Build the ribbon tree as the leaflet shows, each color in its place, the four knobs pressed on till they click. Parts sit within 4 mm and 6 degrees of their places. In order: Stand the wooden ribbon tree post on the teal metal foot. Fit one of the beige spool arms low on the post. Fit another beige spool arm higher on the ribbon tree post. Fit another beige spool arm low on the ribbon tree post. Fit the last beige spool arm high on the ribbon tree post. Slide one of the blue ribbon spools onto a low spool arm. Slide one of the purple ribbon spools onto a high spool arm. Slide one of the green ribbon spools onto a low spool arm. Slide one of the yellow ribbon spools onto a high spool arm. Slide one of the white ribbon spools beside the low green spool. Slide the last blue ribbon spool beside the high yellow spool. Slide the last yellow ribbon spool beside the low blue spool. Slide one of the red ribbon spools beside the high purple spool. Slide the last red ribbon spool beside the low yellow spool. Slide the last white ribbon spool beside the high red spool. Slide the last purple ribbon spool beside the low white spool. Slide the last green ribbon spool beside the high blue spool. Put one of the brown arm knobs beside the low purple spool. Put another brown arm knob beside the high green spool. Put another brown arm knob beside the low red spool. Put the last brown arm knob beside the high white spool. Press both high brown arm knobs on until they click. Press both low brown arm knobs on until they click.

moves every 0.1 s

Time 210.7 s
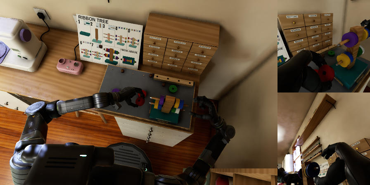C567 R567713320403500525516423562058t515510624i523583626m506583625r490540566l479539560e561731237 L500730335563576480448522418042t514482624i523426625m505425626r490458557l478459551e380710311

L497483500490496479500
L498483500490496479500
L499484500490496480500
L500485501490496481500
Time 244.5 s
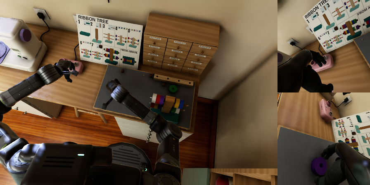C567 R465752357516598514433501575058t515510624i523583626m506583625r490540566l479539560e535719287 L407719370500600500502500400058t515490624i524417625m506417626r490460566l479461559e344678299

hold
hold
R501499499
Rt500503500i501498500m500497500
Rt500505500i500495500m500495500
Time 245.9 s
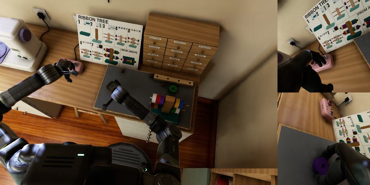C567 R465753357516598514433500575043t515517624i524575625m506575625r490540565l479539559e535719287 L407719370500600500502500400058t515490624i524417625m506417626r490460566l479461559e344678299

Rt503529493i499486497m499486496l501500497
R501498499t503529493i499485497m500485496r500500497l500500497
R501489499r500500497
R501477500500501501500i498485497r500500497l500500498
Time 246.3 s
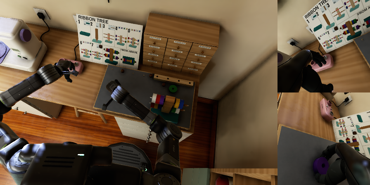C567 R465751357516598514433500575042t515518624i524574625m506575625r490540561l479540555e535719287 L407719370500600500502500400058t515490624i524417625m506417626r490460566l479461559e344678299

R504465501499502504500t502529492r500500497l501501498
R507458500496503507500t501522495i498489498m500489497l501501498
R516452501493505509500t501521496i499490498r500501497l500501498
R523446502492506511500l500500498
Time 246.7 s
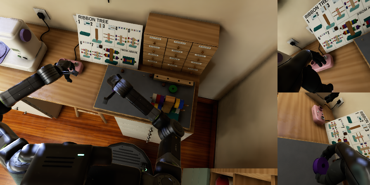C567 R468735357508599508437499578042t515517624i524575625m506575625r490540558l479541553e537715290 L407719370500600500502500400058t515490624i524417625m506417626r490460566l479461559e344678299

R531445502492507513500t502523495i499489498l500501498
R535447501492507514500t502526494i498488498m499487496r499501499e525481506
R540451501491508514500t502529493i498486498m499486496l500501499e529479505
R543452501491508513500t502530492i498486497m499485495r500501499e531478503
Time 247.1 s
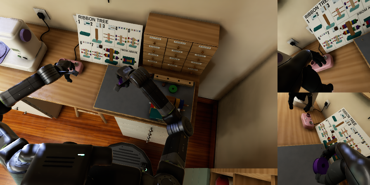C567 R481715358490599497446497584042t515518624i524575626m506574625r490541557l478542551e547708292 L407719370500600500502500400058t515490624i524417625m506417626r490460566l479461559e343678299

R546455500491508514500t502527493i499487497m500487496r500501499e529482498
R547457499492509514500t502529492i499485496m500485495
R550461498492510515500t502527493i499487497m500487496r500502499
R552464497492510515500t501521496i499490498m500489497
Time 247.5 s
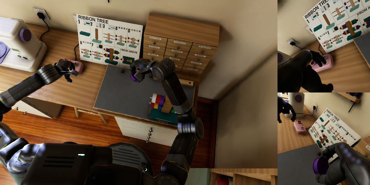C567 R498699357470595489457497590042t515518624i524574625m506574625r490543556l478542551e557702290 L407719370500600500502500400058t515490624i524417625m506417626r490460566l479461559e343678299

R554468496491510515500
R556471494491510516500
R557475492492511516500t502523495i498489498
R556479490493512516500t502522495i498490498
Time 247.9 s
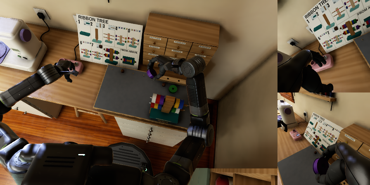C567 R519688355449585485471499596042t515517624i524574625m506574625r490543556l478542551e567700285 L407719370500600500502500400058t515490624i524417625m506417626r490460566l479461559e343678299

R555484489493512516500
R554489488493512516500
R553495486494512516500t502524495i499488498m500488497
R551500484494512516500t502527493i499487497m500487496
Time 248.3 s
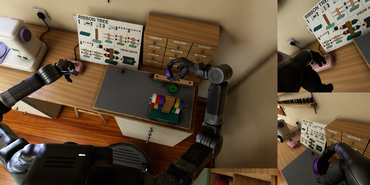C567 R539684351430570488487503599042t515517624i524574625m506574625r490543556l478542551e575701275 L407719370500600500502500400058t515490624i524417625m506417626r490460566l479461559e343678299

R549506482495512516500t502530492i499486497m500485495
R547511480495513517500
R544519477496513517500
R541525475497512517500t502522495i498490498m500489497
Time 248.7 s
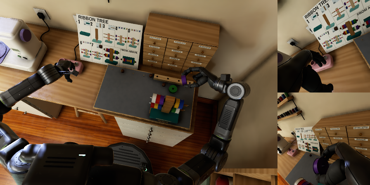C567 R556689343415552498503508600042t515518624i524574625m507574625r490543556l478542551e579707261 L407719370500600500502500400058t515490624i524417625m506417626r490460566l479461559e343678299

R537532473498512517500i498489498e494528459
R534539472498512517500t502525494i498488498m499487496e487531459
R528546470499511516500t502528493i498486498m499486496
R522550470499510515500t503530492i498486497m499485495
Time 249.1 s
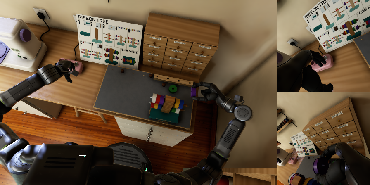C567 R568704333406532512516511598042t515518624i523574626m506574625r490543556l478542551e575719245 L408719370500600500502500400058t515490624i524417625m506417626r490460566l479461559e343678299

R515553470500509514500
R510555471500508512500
R503552474500505507500t502522495i499490498m500489497
R497548478t501521496
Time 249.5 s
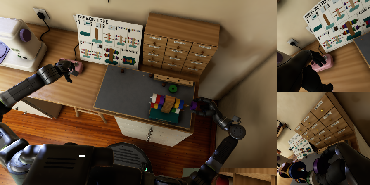C567 R571724323404519521524514596042t515517624i523575626m506574625r490543556l478542551e565728232 L407719369500600500502500400058t515490624i524417625m506417626r490460566l479461559e343678299

R492536485t501522495i499489498
R489526491500499500500t501521496i499490498
R492513496
R496505499
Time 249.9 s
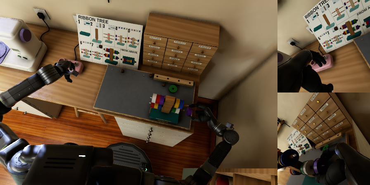C567 R568733319404519520523514596042t515517624i523574625m506574625r490543556l478542551e560732228 L407719369500600500502500400058t515490624i524417625m506417626r490460566l479461559e343678299

hold
hold
R500499500
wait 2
R499499500
R498499501
hold
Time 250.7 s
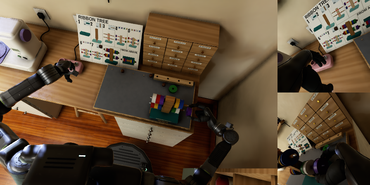C567 R568733320404519520523514596042t515517625i523574625m506574625r490543556l478542551e559732228 L407719369500600500502500400058t515490624i524417625m506417626r490460566l479461559e343678299

hold
hold
Rt500522495m501490497
R498499500
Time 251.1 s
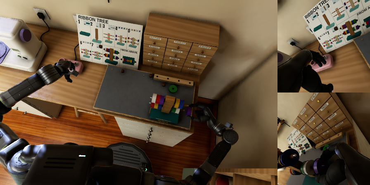C567 R568733320404519520523514596042t515517624i523574625m506574625r490543556l478542551e559732228 L407719369500600500502500400058t515490624i524417625m506417626r490460566l479461559e343678299

R496499501500500501500
R495499502t501523495i499489498m500489497
R494499502t502526494i499488497m499487496
R494499502t502528493i499486497m499486496
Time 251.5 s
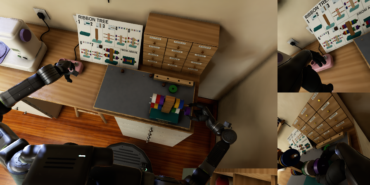C567 R566733320404518520523514596042t514517624i524574625m506575625r490543556l478542551e559732228 L407719369500600500502500400058t515490624i524417625m506417626r490460566l479461559e343678299

R494500502t503530492m499485495
R494500501i498486497
R494499501
R494499501t502522495i498490498m500489497
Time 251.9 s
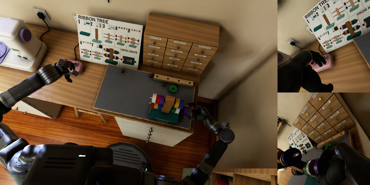C567 R563733321404518520523514596042t514518624i523574625m506574625r490543556l478542551e557733227 L407719369500600500502500400058t515490624i524417625m506417626r490460566l479461559e343678299

R494499502t502521495
R494500501500500499500
R494499501
R494499501t503523495
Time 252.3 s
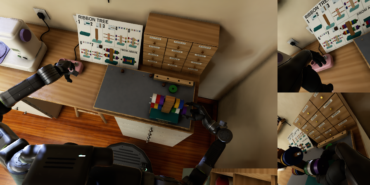C567 R561733322404519520523514596042t514517624i523574625m506574625r490543556l478542551e556733227 L407719369500600500502500400058t515490624i524417625m506417626r490460566l479461559e343678299

R493499501t503526494i499488498m500487496
R494499501500500499500t503529493i499487497m500486496
R494499501t503530492i499486497
R495499502m500485495
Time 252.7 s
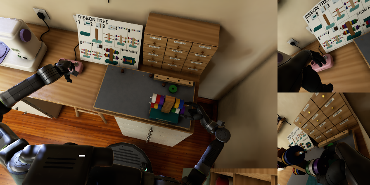C567 R559732322404520520523514596042t515518624i524574625m506574625r490543556l478542551e555734227 L407719369500600500502500400058t515490624i524417625m506417626r490460566l479461559e343678299

R496500501
R498499501
Rt503526494i498488498m500487496
Rt502521496i498490498m500489497
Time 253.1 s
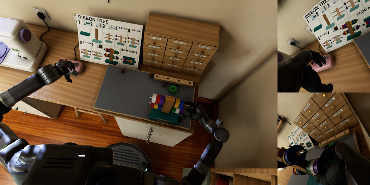C567 R558732322404520520523514596042t515517624i524574625m507574625r490543556l478542551e555734227 L407719369500600500502500400058t515490624i524417625m506417626r490460566l479461559e343678299

hold
hold
Rt501511499i499495500m500495499
Rt500501500i501500500m500500501
Rt500499500i500501500m500501500
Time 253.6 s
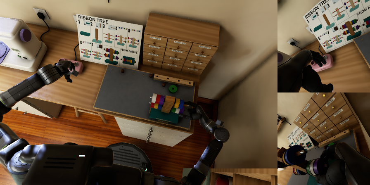C567 R558732322404520520523514596044t515516625i524575626m507575626r490543556l478542551e555734227 L407719369500600500502500400058t515490624i524417625m506417626r490460566l479461559e343678299

Rt500499500i500502500m500502500
Rt500499500i500502500m500502499
Rt500498500i500503500m500503500
Rt500494500i500507500m500507500r500498504l500499503
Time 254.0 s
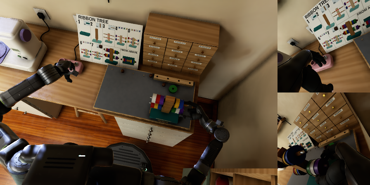C567 R558732322404520520523514596049t515514625i524578626m507578625r490543556l478542551e555734227 L407719369500600500502500400058t515490624i524417625m506417626r490460566l479461559e343678299

Rt500495500m500506500
R500500500r500498507l501498506
Rr500500504
R507500498r500500504l500500503
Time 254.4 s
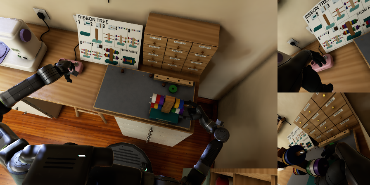C567 R558733322404520520523514596059t515510625i524583626m507584625r490541563l479539557e555734227 L407719369500600500502500400058t515490624i524417625m506417626r490460566l479461559e343678299

R520500495t500501500l500500502
R528496496501500498500r500500502l500500502
R524491502502500495500
R515488509505499490500r500499501
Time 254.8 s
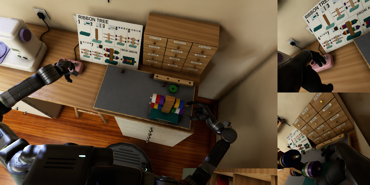C567 R567731322405524520523511597058t515510625i524583626m507584625r490541565l479539559e559732228 L408719369500600500502500400058t515490624i524417625m506417626r490460566l479461559e343678299

R506486513507497484500r500499501
R500486514509496481500
R497486515509495480500
R497488515508495480500
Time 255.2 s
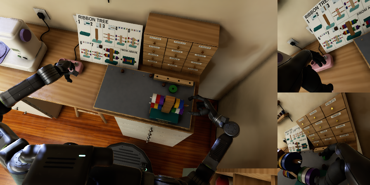C567 R567727327412544519519495598058t515510625i524583626m507584625r490540565l479539559e563729232 L407719369500600500502500400058t515490624i524417625m506417626r490460566l479461559e343678299

R497487515508495479500
R497488515507495480500
R496488516507494480500
R495489516507493480500
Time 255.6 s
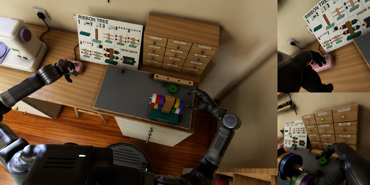C567 R566723333425564518508482598058t515510625i524583626m507584625r490540565l479540559e568726237 L407719369500600500502500400058t515490624i524417625m506417626r490460566l479461559e343678299

R495490516506493480500
R495492515505492480500
R495492515505492480500
R494493515505491480500
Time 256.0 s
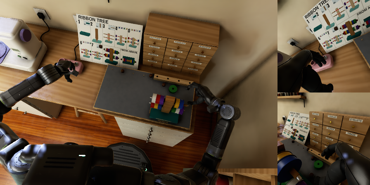C567 R565721339443581516492475597058t515510625i524583626m507584625r490540565l479540559e572722243 L407719370500600500502500400058t515490624i524417625m506417626r490460566l479461559e343678299

R493493516505491480500
R493494516504490481500
R493496515503489481500
R493498515503488481500
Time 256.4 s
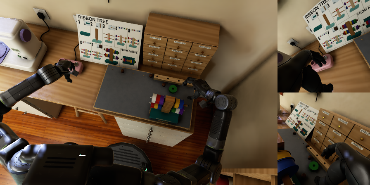C567 R563720345464592513472476593058t515510625i524583626m507584625r490540565l479540559e575717250 L407719370500600500502500400058t515490624i524417625m506417626r490460566l479461559e343678299

R493499515502488482500
R492500515502487483500
R492501514502487483500
R491504513502485483500
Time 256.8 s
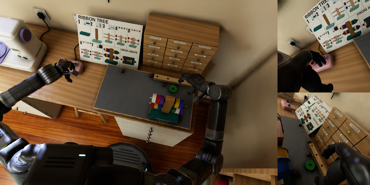C567 R561721351484598511451483585058t515510625i524583626m507584625r490540565l479540559e576713258 L407719370500600500502500400058t515490624i524417625m506417626r490460566l479461559e343678299

R491505513502485485500
R491507512501483486500
R491509511501483487500
R491511510501482487500
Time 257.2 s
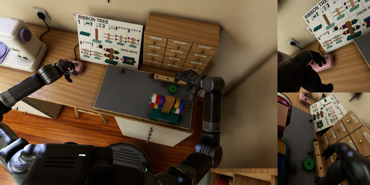C567 R558724356500599510431493572058t515510625i524583626m507584625r490540565l479540559e575709265 L407719370500600500502500400058t515490624i524417625m506417626r490460566l479461559e343678299

R491512510502481489500
R492514508502480490500
R492516507502479492500
R492517506503479494500
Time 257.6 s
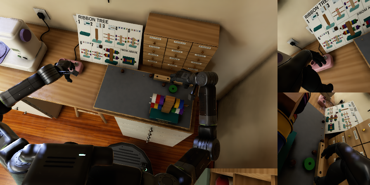C567 R556730360510599514414501551058t515510625i524583626m507584625r490540565l479540559e573707271 L407719370500600500502500400058t515490624i524417625m506417626r490460566l479461559e343678299

R493518505503479495500
R494519504504479496500
R494521502504478498500
R495521501505479500500
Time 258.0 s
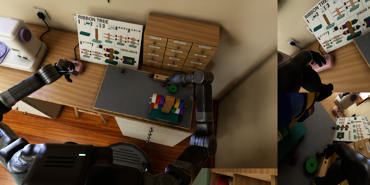C567 R553738362509597522403503525058t515510625i524583626m507584625r490540565l479540559e571707274 L407719370500600500502500400058t515490624i524417625m506417626r490460566l479461559e343678299

R497520500505480501500
R498516499505483502500
R499512499504487502500
R500507499503492502500
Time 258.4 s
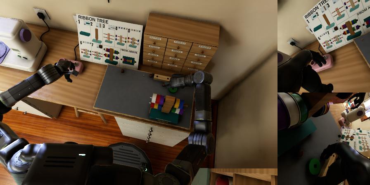C567 R552745362501596529400500504058t515510625i524583626m507584625r490540565l479540559e569708276 L407719370500600500502500400058t515490624i524417625m506417626r490460566l479461559e343678299

hold
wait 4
R501499498
hold
hold
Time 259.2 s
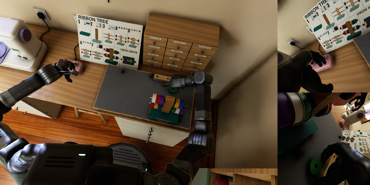C567 R552745362500596529400500502058t515510625i524583626m507584625r490540565l479540559e569708276 L407719370500600500502500400058t515490624i524417625m506417626r490460566l479461559e343678299

hold
R500507499
R500516499
R500520499
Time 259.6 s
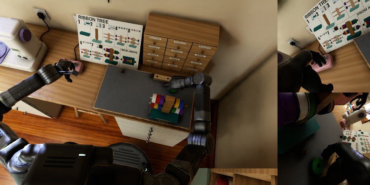C567 R552749362500596529400500502058t515510625i524583626m507584625r490540565l479540559e568709276 L407719370500600500502500400058t515490624i524417625m506417626r490460566l479461559e343678299

R500518499
R500510499
R500504499
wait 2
Rt500504500i500495500m500495500
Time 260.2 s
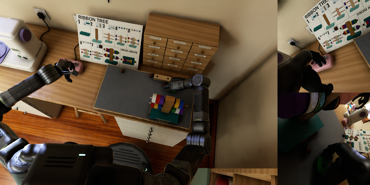C567 R552753362500596529400500502058t515510625i524583626m507584625r490540565l479540559e567710276 L407719370500600500502500400058t515490624i524417625m506417626r490460566l479461559e343678299

hold
R500499499t500504500m500495500
Rt500504500i500495500m500495500
Rt500504500i500495500m500495500
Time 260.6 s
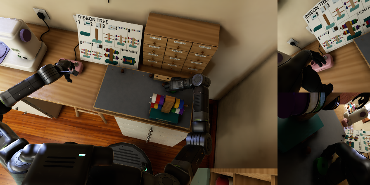C567 R552753362500596529400500502048t515515625i524578626m507578625r490540565l479540559e567710276 L407719370500600500502500400058t515490624i524417625m506417626r490460566l479461559e343678299

Rt500504500i500494500m500495500
Rt500501500i500499500m500499500
Rt501512498i499495499m500496499r500500499l500500499
Rt502523495i499490498m499491497r500500497l500500497
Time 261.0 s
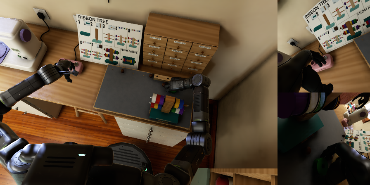C567 R552753362500596529400500502045t515515625i524576626m507575626r490540565l479540559e567710276 L407719370500600500502500400058t515490624i524417625m506417626r490460566l479461559e343678299

Rt503530493i499485497m499487496
R500493499t502528493r500500497
R500483499t502529492i498483496m500484495r500500497l501501498
R501475499500501501500l501501498
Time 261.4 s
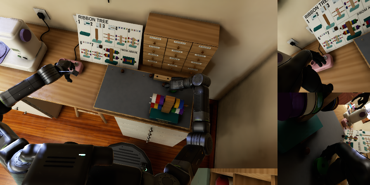C567 R552751362500596529400500502042t515518624i525575626m506575625r491540562l479540556e567709276 L407719370500600500502500400058t515490624i524417625m506417626r490460566l479461559e343678299

R503472499498503504500r500500497l501501498
R504473499496506508500
R506473499495509512500r499501497l500500498
R508473498494512514500
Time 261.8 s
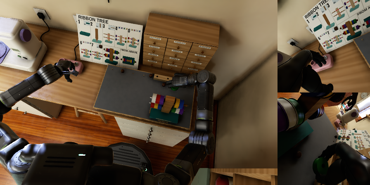C567 R553740362494596526401491509042t515518624i524575625m506574625r490540559l479541554e569707277 L407719370500600500502500400058t515490624i524417625m506417626r490460566l479461559e343678299

R509474496493513515500
R509474495493513516500r500501499l500501498
R509476495494512516500
R510477494495512516500
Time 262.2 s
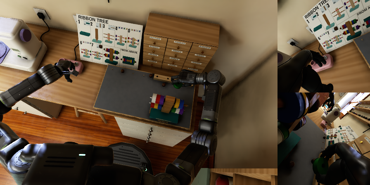C567 R556731360477595520408473527042t515518624i524575625m506574625r490542557l478541551e571706276 L407719370500600500502500400058t515490624i524417625m506417626r490460566l479461559e343678299

R510477494495512516500r500501499
R510478492495513516500
R510478492495513516500
R510480490495512516500
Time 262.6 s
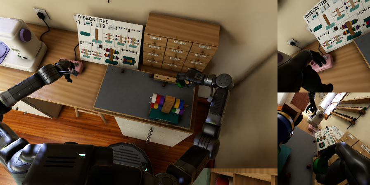C567 R559723358461590519421457544042t515518624i524575625m506574625r490542556l478542551e573707272 L407719370500600500502500400058t515490624i524417625m506417626r490460566l479461559e343678299

R510480489495512516500
R510482488496512516500
R510483487496512517500
R510484485497512517500
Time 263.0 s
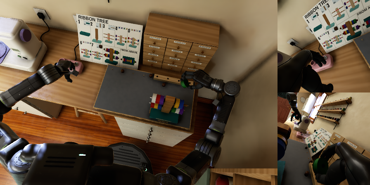C567 R562715354445581521441445558042t515518624i524575625m506574625r490542556l478542551e574710266 L407719370500600500502500400058t515490624i524417625m506417626r490460566l479461559e343678299

R510485484497512517500
R510487482498512517500
R509488480498511518500
R509490478498511518500 L500499499
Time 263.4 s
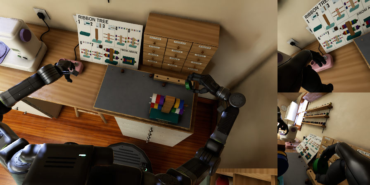C567 R566710348432568528464436568042t515518624i524575625m506574625r490542556l478542551e574716256 L407719370500600500502500400058t515490624i524417625m506417626r490460566l479461559e343678299

R509492477498510519500
R509495474499509519500
R508498472500509519500
R507501468501508519500
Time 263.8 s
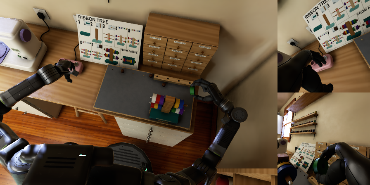C567 R569707339422550537490431572042t515518624i524575625m506574625r490542556l478542551e570723244 L408719370500600500502500400058t515490624i524417625m506417626r490460566l479461559e343678299

R506505465501506520500
R504509464501504520500
R501513465502502519500
R497514469502501515500
